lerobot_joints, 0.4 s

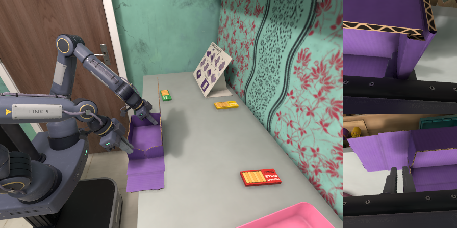R joints -21 8 -1 114 -37 42 39, 459 -150 903, 47 4 -88, -2 100 4, 10. L joints -24 31 -8 104 -54 28 57, 557 108 824, 54 0 -84, 1 100 0, 9. Torso joints 353. Base. Camera 588 -649 1402, 6 81 -58, 99 -11 -4
{"right_j1.pos": -21.1, "right_j2.pos": 8.1, "right_j3.pos": -1.1, "right_j4.pos": 113.7, "right_j5.pos": -37.3, "right_j6.pos": 42.2, "right_j7.pos": 39.2, "right_grip.pos": 9, "left_j1.pos": -24.3, "left_j2.pos": 31.2, "left_j3.pos": -7.8, "left_j4.pos": 103.8, "left_j5.pos": -53.8, "left_j6.pos": 28.0, "left_j7.pos": 56.9, "left_grip.pos": 8, "t1.pos": 352.6, "forward.pos": 0.0, "left.pos": 0.0, "turn_left.pos": 0.0}

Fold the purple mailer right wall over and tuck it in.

{"right_j1.pos": -7.6, "right_j2.pos": 0.1, "right_j3.pos": -9.4, "right_j4.pos": 128.0, "right_j5.pos": -26.3, "right_j6.pos": 25.6, "right_j7.pos": 12.7, "right_grip.pos": 0, "left_j1.pos": -25.9, "left_j2.pos": 31.6, "left_j3.pos": -10.1, "left_j4.pos": 105.1, "left_j5.pos": -56.8, "left_j6.pos": 25.9, "left_j7.pos": 60.4, "left_grip.pos": 0, "t1.pos": 352.2, "forward.pos": -0.1, "left.pos": -0.1, "turn_left.pos": 0.0}
